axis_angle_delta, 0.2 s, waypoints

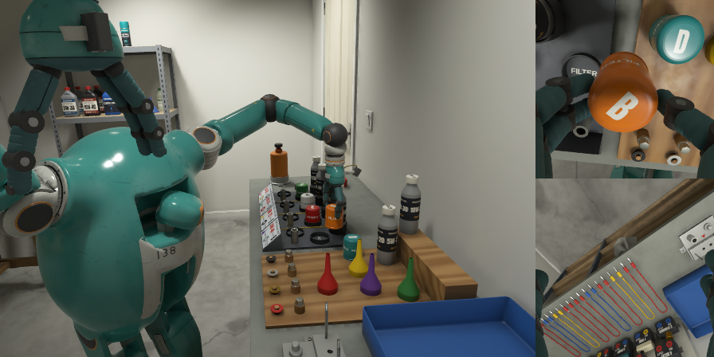R 388 -327 493, 0 0 -100, 0 100 0, 126, tips 0 -75 146, 12 74 147, -12 74 147. L 363 449 146, 0 1 -100, 62 -79 -1, 47, tips 0 32 145, 12 -32 147, -12 -31 147. Base. Camera 724 -546 572, -49 82 -29, 86 50 -4

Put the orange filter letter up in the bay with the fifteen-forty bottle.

right position: 0.0 0.0 0.0
left position: -3.9 2.3 -2.2; rotation: -0.03 0.03 -1.00 6.9; gripper: 3.2; thumb: 0.0 -1.3 -0.3; index: 0.0 1.1 -0.2; middle: 0.0 1.1 -0.2
base: 0.0 0.0 0.0
